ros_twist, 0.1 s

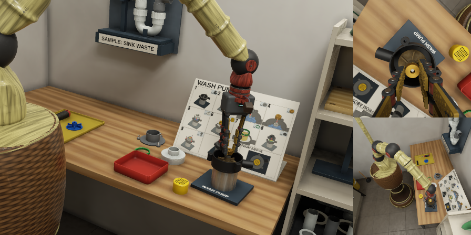R 488 -519 156, 0 0 -100, -61 79 0, 26. Base. Camera -635 -738 666, 88 32 -36, 38 -92 11

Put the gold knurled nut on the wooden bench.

twist: {linear: {x: 0.000, y: 0.000, z: 0.000}, angular: {x: 0.01, y: -0.01, z: 2.12}}
gripper: {position: 0.023}
cmd_vel: {linear: {x: 0.000, y: 0.000}, angular: {z: 0.00}}
